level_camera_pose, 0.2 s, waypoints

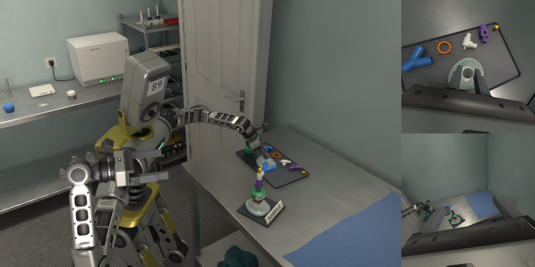R -125 515 723, 96 8 26, 26 -7 -96, 110. L 296 913 1337, 58 82 -5, -8 0 -100, 27. Base. Camera 981, -1 51 86, 100 3 0
R469629431596508526526493404110 L574728584558582495492500400027 B500500500

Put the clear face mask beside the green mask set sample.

L574725584558582495492500400000
